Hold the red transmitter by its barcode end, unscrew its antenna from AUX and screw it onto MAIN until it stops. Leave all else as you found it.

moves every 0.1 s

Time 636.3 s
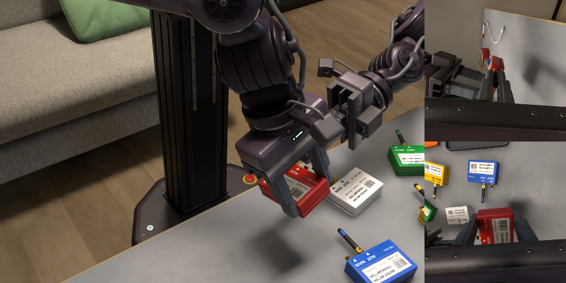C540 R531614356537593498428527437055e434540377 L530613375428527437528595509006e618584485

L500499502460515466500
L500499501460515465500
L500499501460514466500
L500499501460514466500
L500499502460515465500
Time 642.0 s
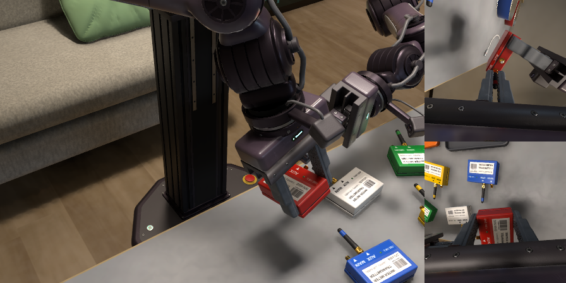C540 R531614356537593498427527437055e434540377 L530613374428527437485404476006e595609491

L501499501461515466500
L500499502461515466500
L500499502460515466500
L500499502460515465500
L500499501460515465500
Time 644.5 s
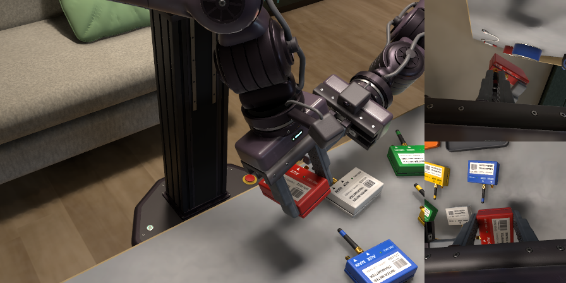C540 R531614356537593498427528437055e434540377 L530613374428527437568515428007e622573480

L500499501480507483500
L501500501480507483500
L501500501480507483500
L501499501480507483500
L501499501480507482500
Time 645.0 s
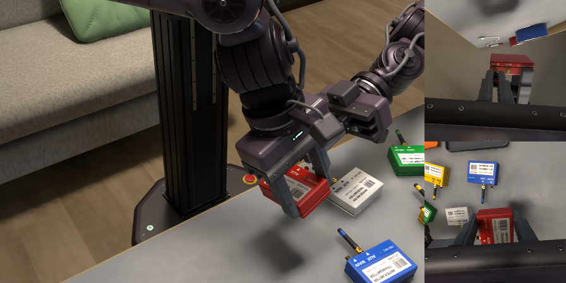C540 R531614356537593497427527437055e434540377 L530613374427527437554466423007e622569478

L501499501480507482500
L501499501482506484500
L501500501489504490500e500492495
hold
hold
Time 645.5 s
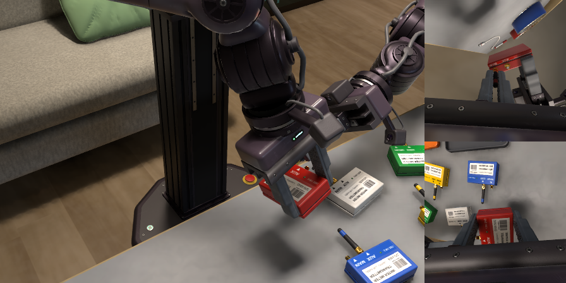C540 R531614356537593497427527437055e434540377 L530613374427528437536437431006e623565476

hold
L501499501495501496500
L501499501492502493500
L500499501494502495500
hold
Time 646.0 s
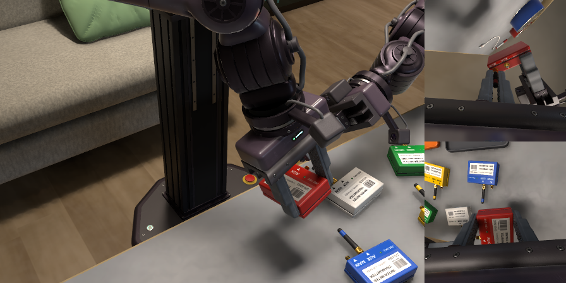C540 R531614356537593497427527437055e434540377 L530613375427528437530430435006e623564476

hold
L501499501500499500513
hold
hold
hold
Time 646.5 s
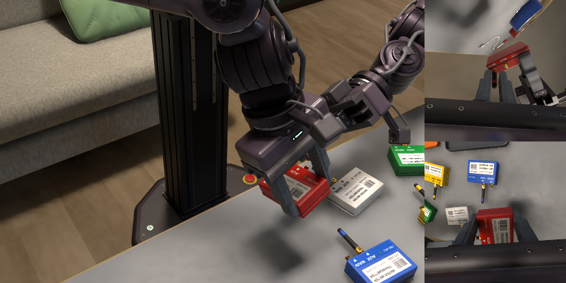C540 R531614356537593498427527437055e434540377 L531613374428528436530430435018e623564476

hold
hold
L501499503500500500520
L509496510
L519492519
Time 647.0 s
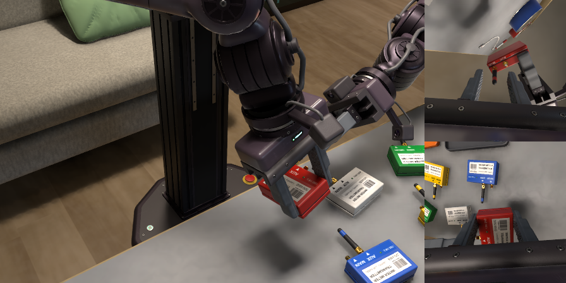C540 R531614356537593498427528437055e434540377 L533612377428528436530430435039e624564478

L527489525
R500498502498496500500 L532487528
R500498501491478501500 L533487530
R500499501484460501500e505495499 L532487530
R500499501481451501500 L530488527
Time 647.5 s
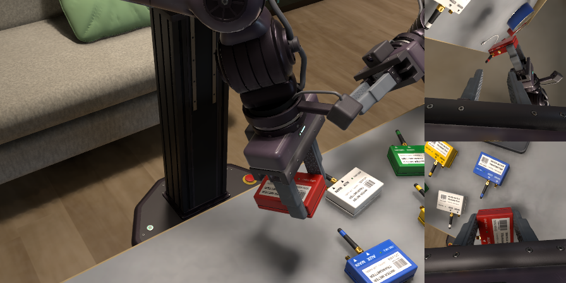C540 R531614356537593498460514410055e434539377 L551605392428528436530430436039e631557499

R500499501480450501500 L525490523
R499499501480450501500e502493500 L514494514
R499499501480450501500
R500499501480449502500
R500501502481452503500
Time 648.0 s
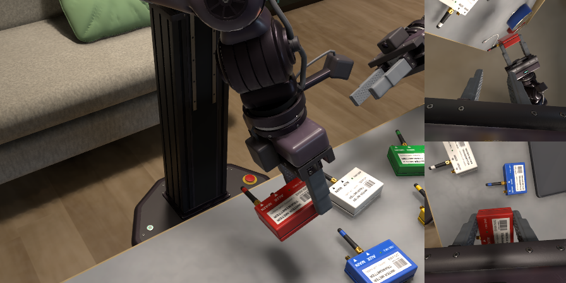C540 R531614356536593498552478417055e434536377 L556603397428528436530430435039e632554508

R499509510489467506500e516493495
R499518519496482511500e526491492
R499523521498488514500
R499526519498490515500
R498528514499490514500
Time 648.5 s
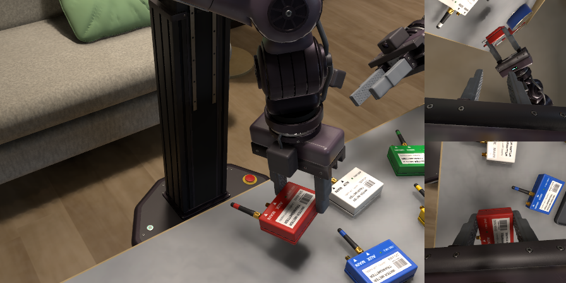C540 R530626365515599500580488441055e448533373 L556603397428528436530430435039e632554508

R497529510499490514500
R497527506499492511500
R497525504499494508500
R498521502
R499516501499499501521
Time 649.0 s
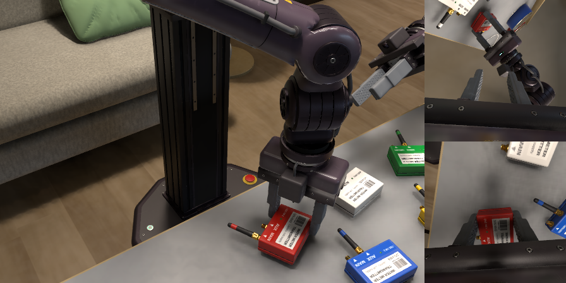C540 R530640367499600500587501451055e463537371 L556603397428528436530430435039e632554508

R499509500
R499502501500500500500
hold
hold
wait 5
R498499500 L499500500
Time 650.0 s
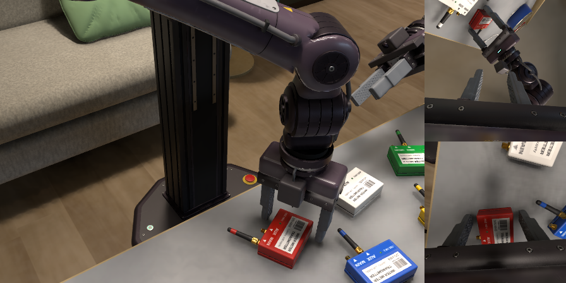C540 R530641367499600500587501451076e464538371 L556603397428528436530430435039e632554508

hold
hold
hold
R500486501502500499500
R500471502505500497500e491487502
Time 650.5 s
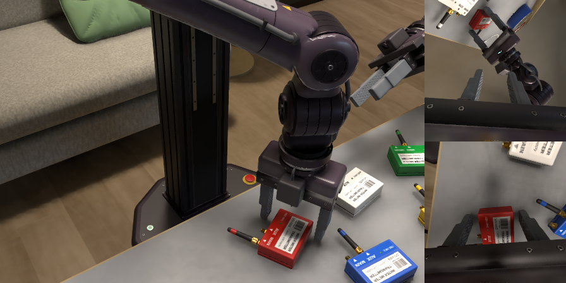C540 R529639367500600501587501451076e463537371 L556603396428528436530430435039e632554508

R501462503509500495500e485484503
R501460504512500493500
R501459504513500492500
R501462503512500493500
R501476502508500496500
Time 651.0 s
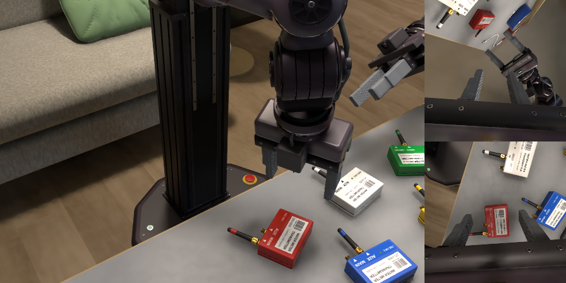C540 R530618368512597521587500451076e452531373 L556603397428528436530430435039e632554508

hold
hold
hold
hold
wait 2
R499500502
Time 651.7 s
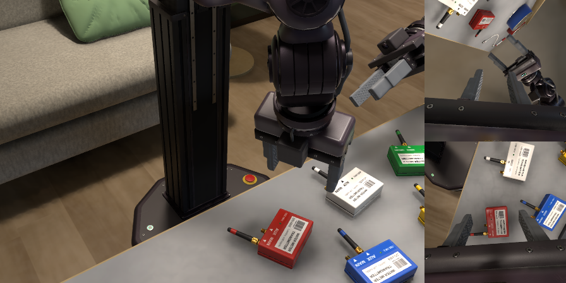C540 R530616368513596524587501451076e452531373 L556603396428528436530430435039e632554507

hold
R499500501
hold
hold
hold
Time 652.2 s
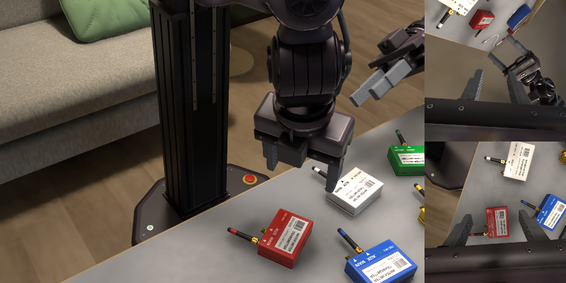C540 R530616368513596524587501451076e452531373 L556603396428528436530430435039e632554508

hold
hold
hold
hold
hold
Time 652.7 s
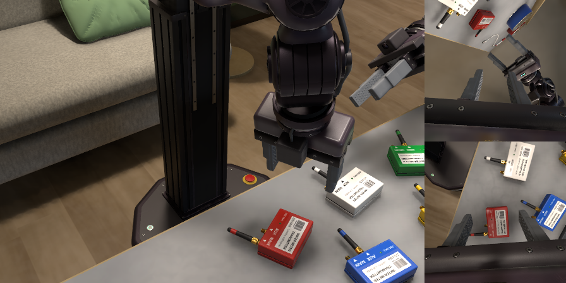C540 R530616368513596524587501451076e452531373 L556603396428528436530430435039e632554508

hold
hold
hold
hold
hold
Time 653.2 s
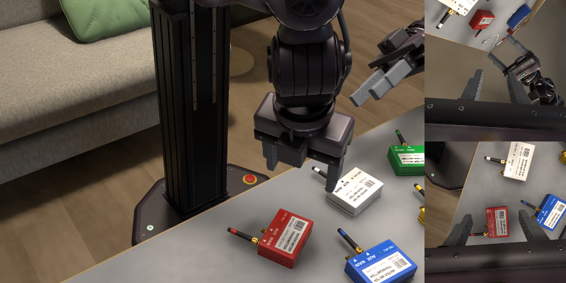C540 R530616368513596524587501451076e452531373 L556603396428528436530430435039e632554508

done
